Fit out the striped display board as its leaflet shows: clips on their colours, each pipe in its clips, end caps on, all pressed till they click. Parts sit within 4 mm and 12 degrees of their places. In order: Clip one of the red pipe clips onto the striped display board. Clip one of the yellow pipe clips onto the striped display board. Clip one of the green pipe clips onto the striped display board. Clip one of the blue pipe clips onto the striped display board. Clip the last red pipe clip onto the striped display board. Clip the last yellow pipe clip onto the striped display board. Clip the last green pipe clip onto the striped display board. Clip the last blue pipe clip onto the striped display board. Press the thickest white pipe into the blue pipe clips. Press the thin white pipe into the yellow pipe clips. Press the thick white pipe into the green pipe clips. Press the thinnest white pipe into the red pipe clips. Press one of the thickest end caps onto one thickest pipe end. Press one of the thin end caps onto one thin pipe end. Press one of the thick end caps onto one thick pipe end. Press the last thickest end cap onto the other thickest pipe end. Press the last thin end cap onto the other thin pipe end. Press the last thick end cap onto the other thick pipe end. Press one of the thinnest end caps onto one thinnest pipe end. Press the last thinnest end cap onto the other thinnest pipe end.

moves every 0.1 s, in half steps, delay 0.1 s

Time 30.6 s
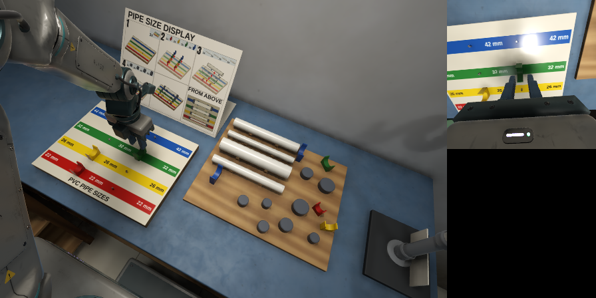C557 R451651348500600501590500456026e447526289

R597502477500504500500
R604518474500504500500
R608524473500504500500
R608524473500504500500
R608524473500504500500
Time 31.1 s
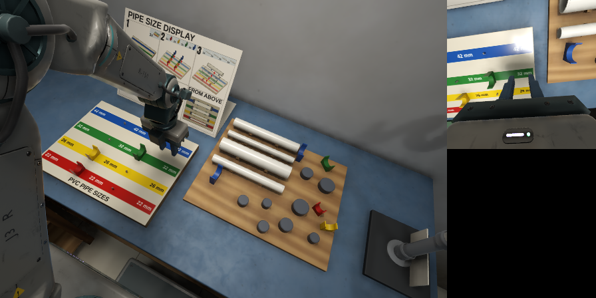C557 R476650342500600500588500453030e459525287

R606524473499504498500
R601524473499504498500
R588520477500504500500
R565514484
R539508490
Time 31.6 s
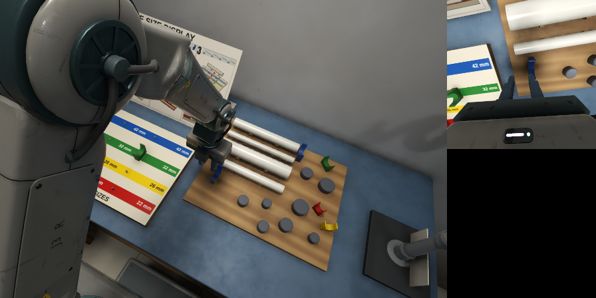C557 R505657334499600500586500450030e476530288

R517504495
hold
hold
hold
hold
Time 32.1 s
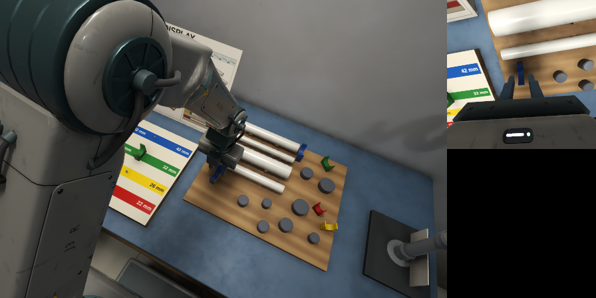C557 R509658334500600500586500450030e477531288

hold
R498500501
hold
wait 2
R498518501
R498538501
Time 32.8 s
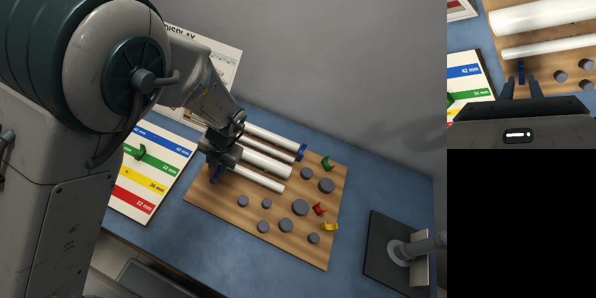C557 R508658334500600500586500450030e477531289

R499552503
R500554500
R500544500
R500528500
R500514500
